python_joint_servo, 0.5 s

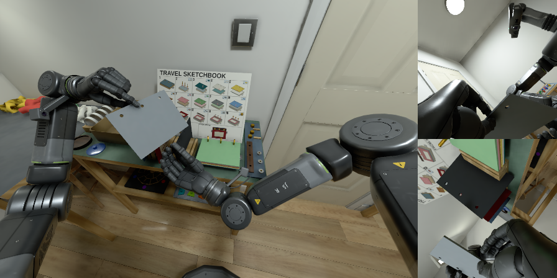R joints 106 16 -124 125 -44 -64 -52, 429 123 980, 37 59 72, 39 61 -69, 12, tips 15 33 124, 21 60 125, 4 60 125, -12 61 122, -28 63 109. L joints 66 38 -9 80 139 -93 -59, 475 218 1087, -1 -85 -52, 26 50 -82, 0, tips 15 -40 124, 17 -53 125, 7 -45 63, -10 -43 56, -22 -42 50. Torso joints 174. Base. Head 4 33. Camera 171 7 1260, 73 6 -68, 7 -100 -1
right.servo_j([1.843, 0.283, -2.158, 2.181, -0.760, -1.121, -0.901])
right.gripper.move(0.012)
right.move_thumb(0.015, 0.033, 0.124)
right.move_index(0.021, 0.060, 0.125)
right.move_middle(0.004, 0.060, 0.125)
right.move_ring(-0.012, 0.061, 0.122)
right.move_little(-0.028, 0.063, 0.109)
left.servo_j([1.144, 0.672, -0.151, 1.405, 2.427, -1.630, -1.033])
left.gripper.move(0.000)
left.move_thumb(0.015, -0.040, 0.124)
left.move_index(0.017, -0.053, 0.125)
left.move_middle(0.007, -0.045, 0.063)
left.move_ring(-0.010, -0.043, 0.056)
left.move_little(-0.022, -0.042, 0.050)
torso.move(0.174)
base.move(0.000, 0.000, 0.000)
head.move(0.068, 0.571)

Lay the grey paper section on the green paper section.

right.servo_j([1.851, 0.226, -2.095, 2.124, -0.700, -1.124, -0.923])
left.servo_j([1.144, 0.671, -0.151, 1.406, 2.427, -1.628, -1.032])
left.move_thumb(0.019, -0.054, 0.119)
left.move_index(0.019, -0.040, 0.120)
left.move_little(-0.021, -0.041, 0.051)
